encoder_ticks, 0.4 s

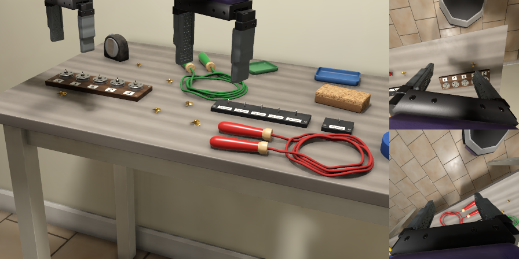R joints 170 -8 -40 104 39 -87 -17, 392 -441 1026, 0 0 -100, 0 100 0, 94. L joints 126 14 73 91 94 101 -142, 449 -15 958, 0 0 -100, 0 100 0, 94. Torso joints 606. Base. Camera -143 -899 1262, 67 61 -44, 68 -73 2
3978,1954,1596,3232,2493,1053,1855,94,3484,2208,2879,3079,3114,3200,432,94,606,0,0,2048

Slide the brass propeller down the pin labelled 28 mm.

3971,1959,1596,3225,2493,1053,1855,94,3481,2203,2877,3070,3114,3201,428,94,606,6,0,2034
